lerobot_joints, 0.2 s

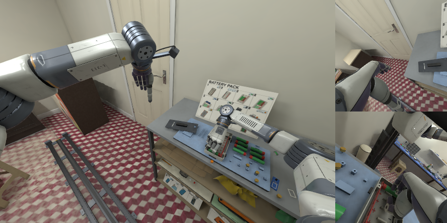R joints 54 59 -59 76 116 -106 -112, 444 -359 26, -11 14 -98, -63 76 18, 8, tips 17 30 106, 18 64 108, 6 44 74, -10 41 66, -21 39 60. L joints 111 11 -83 82 -106 91 -110, 588 -39 342, 0 0 -100, -100 0 0, 96, tips 15 12 123, 21 -106 124, 4 -106 125, -13 -107 122, -28 -104 102. Torso joints 683. Base. Camera 134 -19 561, 79 -18 -58, -23 -97 0
{"right_j1.pos": 54.1, "right_j2.pos": 59.3, "right_j3.pos": -58.9, "right_j4.pos": 76.4, "right_j5.pos": 116.3, "right_j6.pos": -105.7, "right_j7.pos": -112.4, "right_grip.pos": 9, "right_thumb_x.pos": 17.3, "right_thumb_y.pos": 30.3, "right_thumb_z.pos": 106.4, "right_index_x.pos": 17.6, "right_index_y.pos": 63.7, "right_index_z.pos": 108.0, "right_middle_x.pos": 6.4, "right_middle_y.pos": 43.7, "right_middle_z.pos": 73.9, "right_ring_x.pos": -10.0, "right_ring_y.pos": 40.6, "right_ring_z.pos": 65.6, "right_little_x.pos": -21.2, "right_little_y.pos": 38.8, "right_little_z.pos": 59.7, "left_j1.pos": 111.4, "left_j2.pos": 10.9, "left_j3.pos": -83.5, "left_j4.pos": 81.9, "left_j5.pos": -105.7, "left_j6.pos": 91.2, "left_j7.pos": -110.0, "left_grip.pos": 100, "left_thumb_x.pos": 15.0, "left_thumb_y.pos": 12.0, "left_thumb_z.pos": 123.1, "left_index_x.pos": 21.1, "left_index_y.pos": -105.7, "left_index_z.pos": 124.2, "left_middle_x.pos": 4.0, "left_middle_y.pos": -106.2, "left_middle_z.pos": 125.3, "left_ring_x.pos": -12.6, "left_ring_y.pos": -106.9, "left_ring_z.pos": 121.5, "left_little_x.pos": -28.2, "left_little_y.pos": -104.4, "left_little_z.pos": 102.2, "t1.pos": 682.7, "forward.pos": 0.0, "left.pos": 0.0, "turn_left.pos": 0.0}

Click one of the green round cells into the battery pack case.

{"right_j1.pos": 53.8, "right_j2.pos": 59.2, "right_j3.pos": -59.1, "right_j4.pos": 76.7, "right_j5.pos": 115.9, "right_j6.pos": -105.2, "right_j7.pos": -112.4, "right_grip.pos": 13, "right_thumb_x.pos": 17.3, "right_thumb_y.pos": 30.2, "right_thumb_z.pos": 106.4, "right_index_x.pos": 15.7, "right_index_y.pos": 71.1, "right_index_z.pos": 113.0, "right_middle_x.pos": 6.3, "right_middle_y.pos": 43.8, "right_middle_z.pos": 73.3, "right_ring_x.pos": -10.0, "right_ring_y.pos": 40.7, "right_ring_z.pos": 65.6, "right_little_x.pos": -21.0, "right_little_y.pos": 38.8, "right_little_z.pos": 59.8, "left_j1.pos": 111.4, "left_j2.pos": 10.7, "left_j3.pos": -83.5, "left_j4.pos": 81.6, "left_j5.pos": -105.7, "left_j6.pos": 91.2, "left_j7.pos": -110.2, "left_grip.pos": 100, "left_thumb_x.pos": 15.0, "left_thumb_y.pos": 12.0, "left_thumb_z.pos": 123.1, "left_index_x.pos": 21.1, "left_index_y.pos": -105.7, "left_index_z.pos": 124.2, "left_middle_x.pos": 4.0, "left_middle_y.pos": -106.2, "left_middle_z.pos": 125.3, "left_ring_x.pos": -12.6, "left_ring_y.pos": -106.9, "left_ring_z.pos": 121.5, "left_little_x.pos": -28.2, "left_little_y.pos": -104.4, "left_little_z.pos": 102.2, "t1.pos": 682.2, "forward.pos": 0.0, "left.pos": 0.0, "turn_left.pos": 0.0}
